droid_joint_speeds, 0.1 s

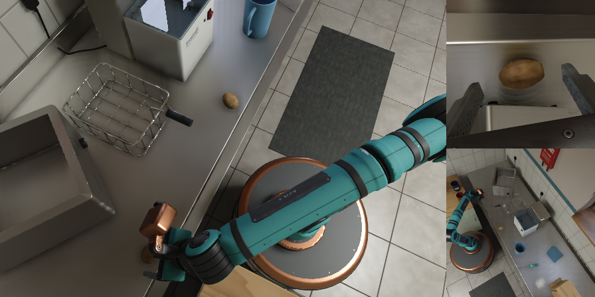R joints -8 -16 123 -32 43 52, 602 -5 935, 58 -29 -77, 44 90 0, 90. Camera 497 93 1744, -18 -36 -92, -94 33 6

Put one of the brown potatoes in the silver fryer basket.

[0.02, 0.05, 0.02, -0.04, -0.08, 0.04, 0.18]
